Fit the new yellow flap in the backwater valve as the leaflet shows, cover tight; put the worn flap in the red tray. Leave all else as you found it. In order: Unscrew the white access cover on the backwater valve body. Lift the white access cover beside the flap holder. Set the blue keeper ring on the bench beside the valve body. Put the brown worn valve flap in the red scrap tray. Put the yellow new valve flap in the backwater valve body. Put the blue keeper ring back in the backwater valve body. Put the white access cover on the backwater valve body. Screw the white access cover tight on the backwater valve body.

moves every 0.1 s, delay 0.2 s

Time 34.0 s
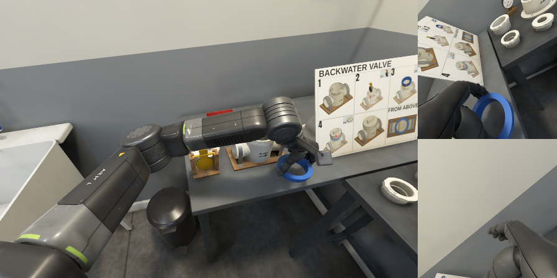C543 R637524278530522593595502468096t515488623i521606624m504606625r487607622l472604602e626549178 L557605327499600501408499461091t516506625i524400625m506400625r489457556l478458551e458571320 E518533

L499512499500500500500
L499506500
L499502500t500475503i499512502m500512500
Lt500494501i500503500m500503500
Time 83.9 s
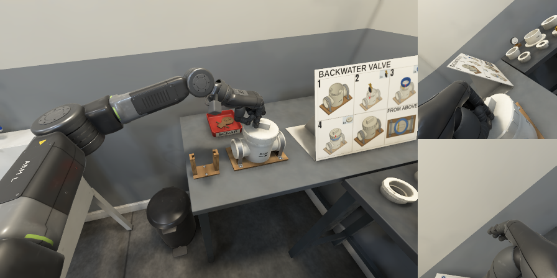C542 R637524278530522593595501468096t515488623i521606624m504606625r487607622l472604602e626549178 L531582356534594504407534488000t521456580i517453624m506456574r490459566l478462559e422556320 E518533

L524500508
L525499495e519494503
L521499484i499496501
L511499476i499496501
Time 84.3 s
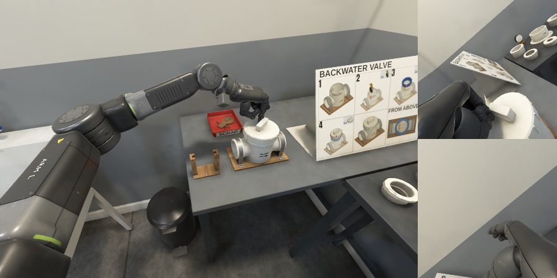C543 R638524278531522593595501468096t515488623i521606624m504606625r487607622l472604602e626549178 L537583360534594504407534488000t521456580i517453624m506456574r490459566l478462559e429557322 E518533

L500500472
L488500476i499496501
L479499483
L474500495
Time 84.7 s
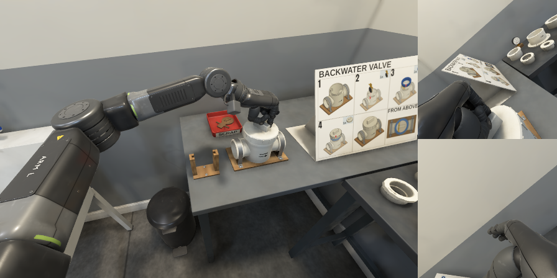C543 R637524278531522593595502468096t515488623i521606624m504606625r487607622l472604602e626548178 L541583352534594504407534488000t521456580i517451625m506456574r490459566l478462559e430554322 E518533

L473500506
L480500517e491503498
L489499525
L501499527i500499500
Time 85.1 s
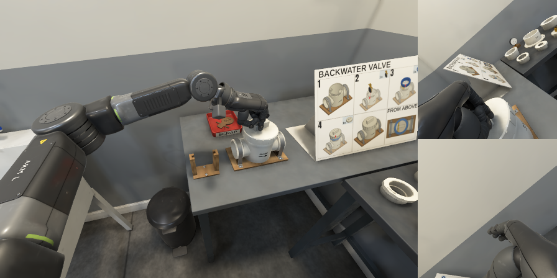C542 R637524278530522593595501469096t515488623i521606624m504606625r487607622l472604602e626549178 L532583351534594504407534488000t521456580i517450625m506456574r490459566l478462559e422555320 E518533

L513499524i499497501
L521500512
L525499502i499496501
L523499489i499496501
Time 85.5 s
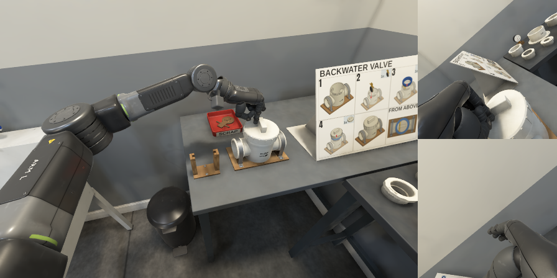C543 R638523278531522593595501468096t515488623i521606624m504606625r487607622l472604602e626549178 L534583360534594504407534488000t521456580i518454624m506456574r490459566l478462559e426556321 E518533

L518499480
L510499480i499497501e501493500
Li499498501
Li500501500
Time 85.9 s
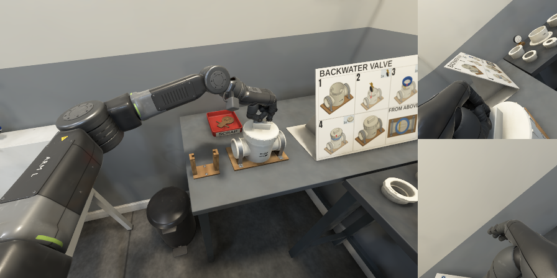C543 R637523278531522593595502468096t515488623i521606624m504606625r487607622l472604602e626548178 L541583356534594504407534488000t521456580i517451625m506456574r490459566l478462559e432556322 E518533

hold
Li500501500
L498499499500498500500i500502500
L498496500499494502500
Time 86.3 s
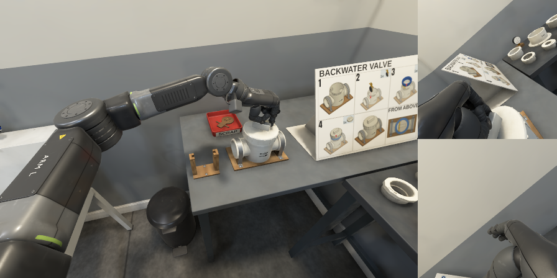C543 R637523278530522593595501468096t515488623i521606624m504606625r487607622l472604602e626549178 L542583354534594504407534488000t521456580i517449625m506456574r490459566l478462559e431554322 E518533

L499492501499489505500i500502499
L500488502499485507500i501505498
L500488502498483508500i500503499
L500488503497482507500i500503499
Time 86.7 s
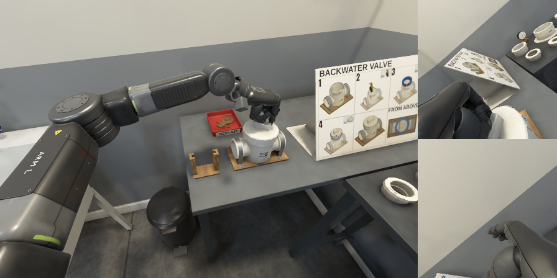C543 R637523278530522593595501468096t515488623i521606624m504606625r487607622l472604602e626548178 L542582355529595506407530479000t521456580i517451625m506456574r490459566l478462559e432551322 E518533

L499489503497482507500i500500501e511470495
L497490502497482507500i500500501
L496490500497482507500i500498501
L494492498496482507500i500499500
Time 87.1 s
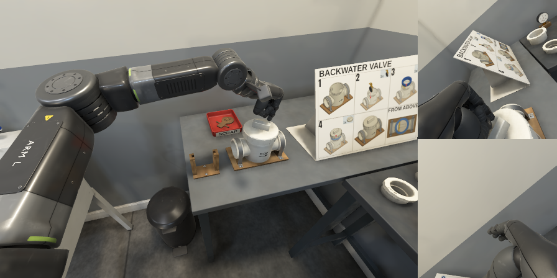C543 R637524278531522593595502468096t515488623i521606624m504606625r487607622l472604602e626549178 L541578356516598508414518453000t521456580i517453624m506456574r490459566l478462559e437536320 E518533

L493493497495482506500
L491495496495482506500
L491496495495482505500
L492497495495485505500
